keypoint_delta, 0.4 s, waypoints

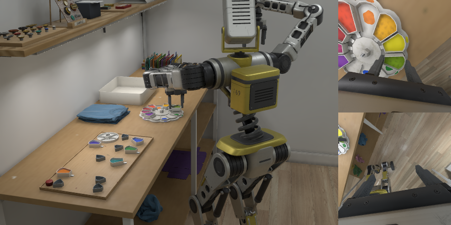R 425 434 2085, 0 100 0, 88 0 47, 110. L 21 766 2079, 0 100 0, 98 0 20, 55. Base. Camera 1588, -1 36 93, 100 2 0

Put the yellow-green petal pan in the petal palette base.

L501511500494501499504501501 B500500500
